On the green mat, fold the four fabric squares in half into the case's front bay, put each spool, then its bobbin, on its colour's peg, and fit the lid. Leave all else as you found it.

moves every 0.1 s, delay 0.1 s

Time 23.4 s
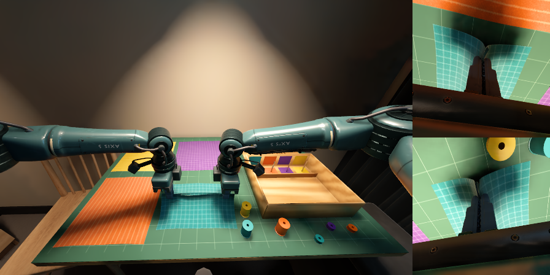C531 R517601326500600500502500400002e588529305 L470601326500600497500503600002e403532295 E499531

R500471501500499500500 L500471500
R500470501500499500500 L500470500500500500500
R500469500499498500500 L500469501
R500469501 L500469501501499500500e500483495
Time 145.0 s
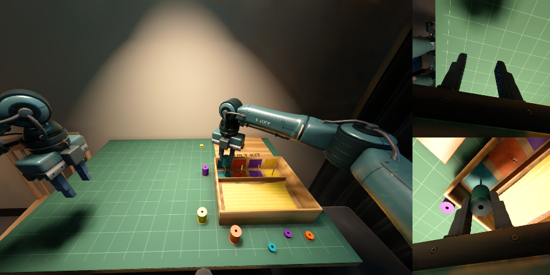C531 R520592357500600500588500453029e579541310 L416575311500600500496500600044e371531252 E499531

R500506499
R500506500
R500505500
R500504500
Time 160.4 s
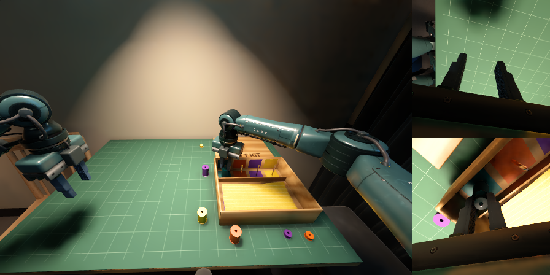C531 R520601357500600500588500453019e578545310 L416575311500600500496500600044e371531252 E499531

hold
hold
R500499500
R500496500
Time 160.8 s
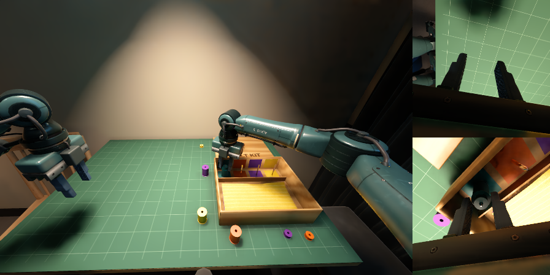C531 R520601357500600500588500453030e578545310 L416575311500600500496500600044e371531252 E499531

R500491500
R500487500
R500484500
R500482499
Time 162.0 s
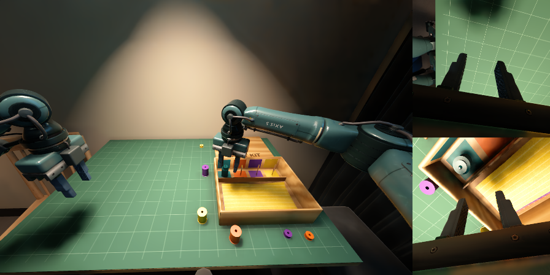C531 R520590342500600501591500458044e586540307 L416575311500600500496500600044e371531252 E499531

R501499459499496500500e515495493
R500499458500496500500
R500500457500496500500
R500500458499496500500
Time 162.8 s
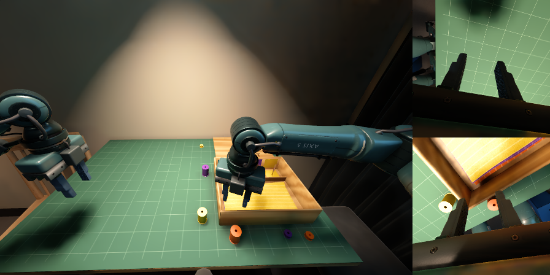C531 R521589309500600500595500469044e596539303 L416575311500600500496500600044e371531252 E499531

R500501475499498500500
R500504480499498500500
R500509486
R500513492
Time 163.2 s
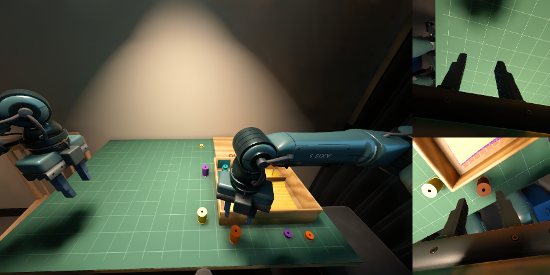C531 R522591298500600500596500472044e597539302 L416575311500600500496500600044e371531252 E499531

R500515497
R500516500
R500514500500499500500
R500510500
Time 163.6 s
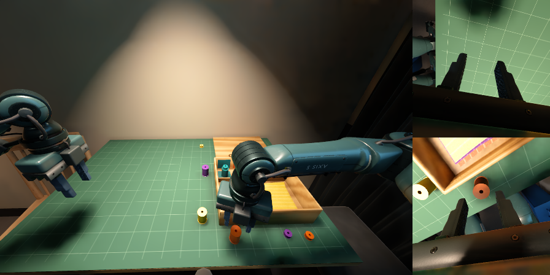C531 R522597298500600500596500472044e597542303 L416575311500600500496500600044e371531252 E499531

R500506500
hold
hold
hold
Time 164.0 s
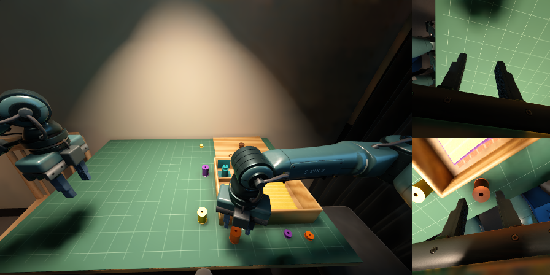C531 R522599298500600500596500473044e597544303 L416575311500600500496500600044e371531252 E499531

R500502500
R500503500
R500506500
R500508500
R500510500
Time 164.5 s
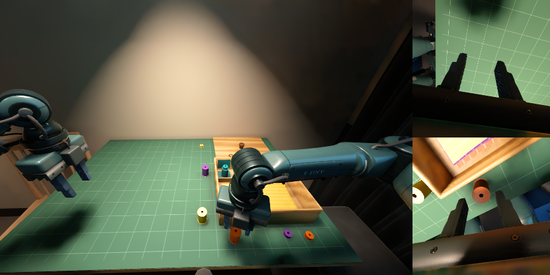C531 R522601298500600500596500473044e597545303 L416575311500600500496500600044e371531252 E499531

R500511500
R500512500
R500512500
R500511500
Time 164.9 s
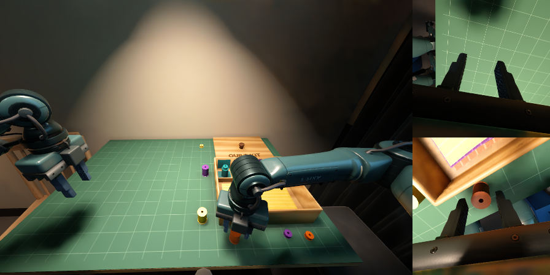C531 R522606298500600500596500473044e597548302 L416575311500600500496500600044e371531252 E499531

R500509500
R500507500
R500504500
R500502500e501498500
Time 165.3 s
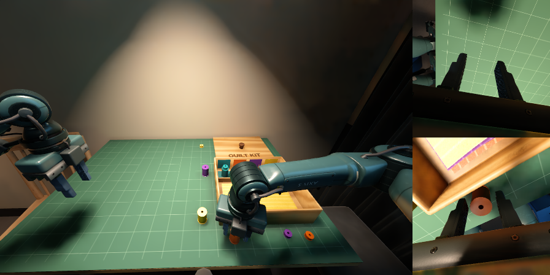C531 R522609298500600500596500473044e597550302 L416575311500600500496500600044e371531252 E499531

Re501498500
hold
R500500500500500500496
hold
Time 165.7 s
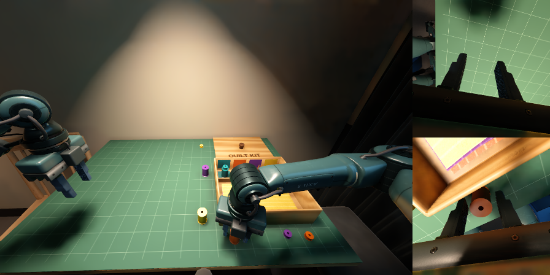C531 R522610298500600500596500473044e597549302 L416576311500600500496500600044e371532252 E499531

R500500500500500500496
hold
R500500500500500500496
hold
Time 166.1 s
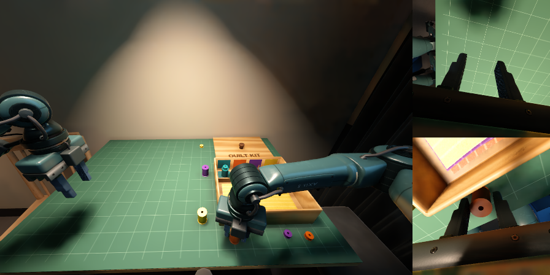C531 R522610298500600500596500473033e597549302 L416576311500600500496500600044e371532252 E499531

R500500500500500500496
hold
R500500500500500500496
hold
R500500500500500500496
hold
R500500500500500500505
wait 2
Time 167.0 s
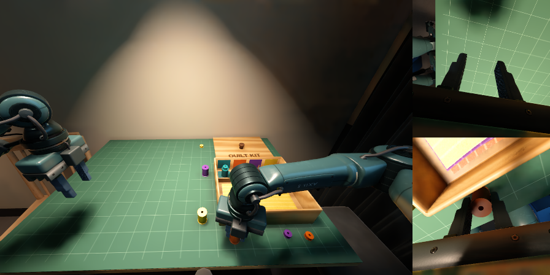C531 R522610298500600500596500473029e597549302 L416575311500600500496500600044e371532252 E499531

R500498500
R500495500
R500490500
R500486500
R500483500
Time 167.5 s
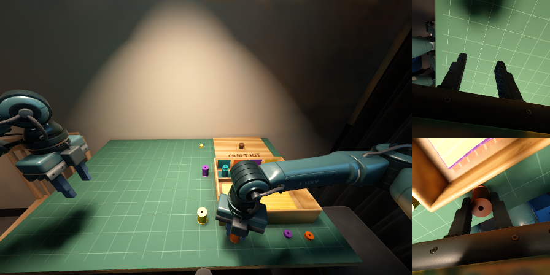C531 R522607298500600500596500473029e597548302 L416575311500600500496500600044e371532252 E499531

R500481500
R500478501
R500477500
R500477500
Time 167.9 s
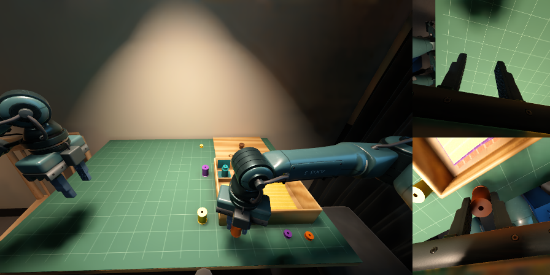C531 R522597298500600500596500473029e597543302 L416575311500600500496500600044e371532252 E499531

R500478500
R501479503
R502481506e502487498
R503484512500501500500
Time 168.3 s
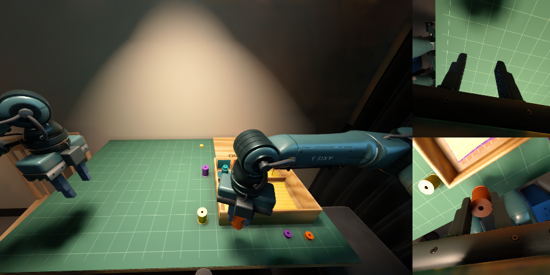C531 R522588299500600500596500473029e597538302 L416575311500600500496500600044e371532252 E499531

R505488517
R507493522500502500500
R508498526
R508500530500502500500
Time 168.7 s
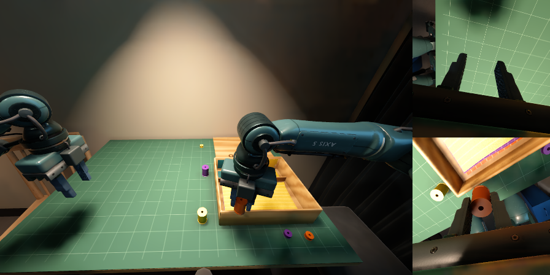C531 R524585306500600500596500471029e599536301 L416575311500600500496500600044e371531252 E499531

R509500533500502499500
R510500536500502499500
R511501537500502500500
R511501537501503500500
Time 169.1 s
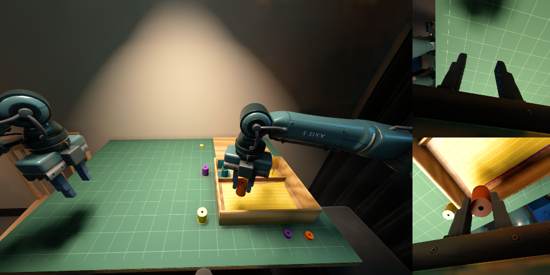C531 R528585322500600499595500469029e600538301 L416575311500600500496500600044e371531252 E499531

R511500538501503500500
R511500538
R511500538500502500500
R510500536
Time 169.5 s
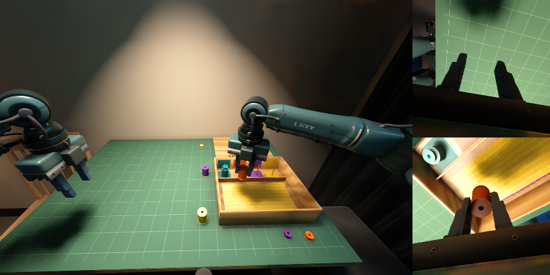C531 R532585338500600499594500465029e598538302 L416575311500600500496500600044e371531252 E499531

R509501534501502500500
R509502531501502500500
R508504528501502500500
R507506524500502500500
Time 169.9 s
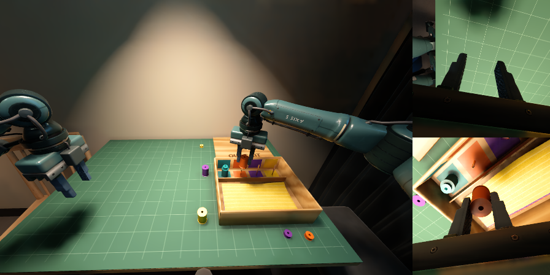C531 R536585351500600500593500463029e594539304 L416575311500600500496500600044e371531252 E499531

R505508519
R504509514
R502508509
R501506504
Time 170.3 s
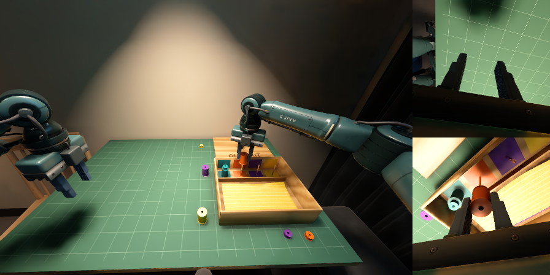C531 R537588357500600499592500462029e591540305 L416575311500600500496500600044e371531252 E499531

R500505501
R500503500
hold
hold
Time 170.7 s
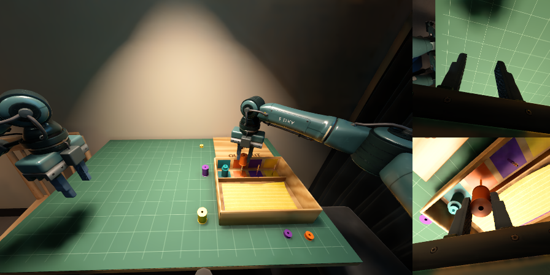C531 R537590358500600500592500462029e591541305 L416575311500600500496500600044e371531252 E499531

hold
R500501500
R500503500
R501504500
R501504500
R500505500
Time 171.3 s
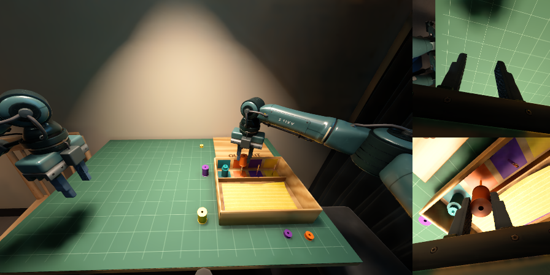C531 R537592358500600500592500462029e591542305 L416575311500600500496500600044e371531252 E499531

R500505500
R500506500
R500507501
R500508500
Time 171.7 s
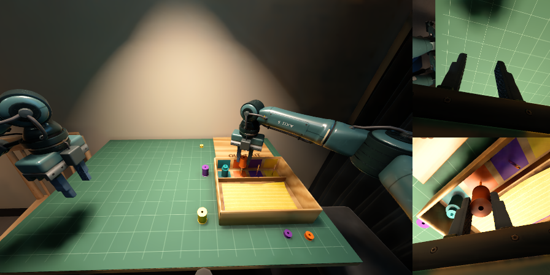C531 R537594358500600500592500462029e591542305 L416575311500600500496500600044e371531252 E499531

R500509500
R500511500
R500512500
R500513500
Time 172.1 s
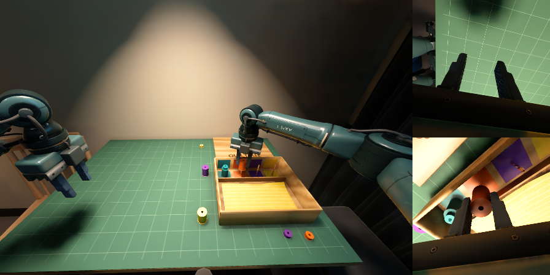C531 R537598358500600500592500462029e591544305 L416575311500600500496500600044e371531252 E499531

R500513501
R500513501
R500512500
R500511500
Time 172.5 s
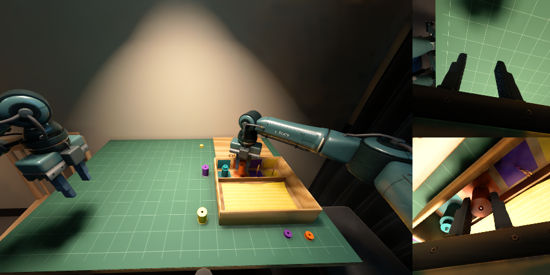C531 R537603358500600500592500462029e591547305 L416575311500600500496500600044e371531252 E499531

R500509500
R500508500
R500506501
R500504501
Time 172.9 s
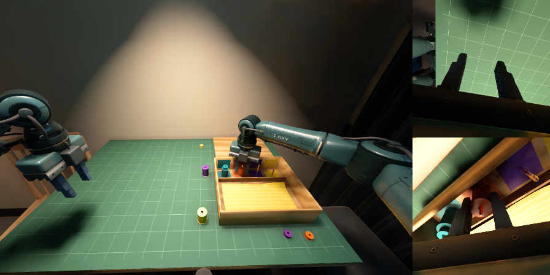C531 R537607358500600500592500462029e591549305 L416575311500600500496500600044e371531252 E499531

hold
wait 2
R501500500500501500510
R501500500500501500508
hold
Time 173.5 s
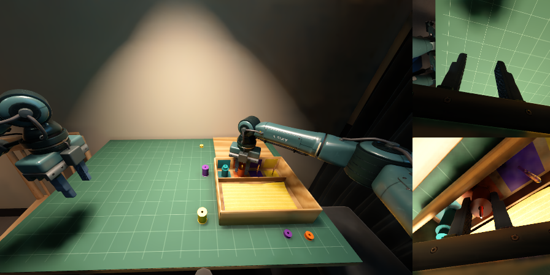C531 R537607358500600500592500461029e591549305 L416575311500600500496500600044e371531252 E499531

hold
R500500501
hold
hold
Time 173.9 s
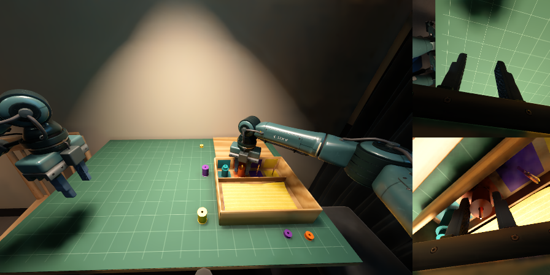C531 R537607358500600500592500461037e591549305 L416575311500600500496500600044e371531252 E499531

hold
R500498499
R500495500
R500491500
R500486500
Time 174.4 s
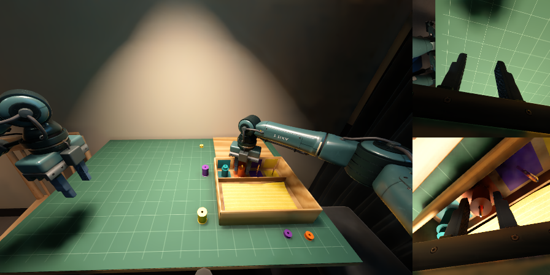C531 R537606358500600500592500461037e591549305 L416575311500600500496500600044e371531252 E499531

R500482500
R500479500
R500478500e500486500 Le500500500
R500478499
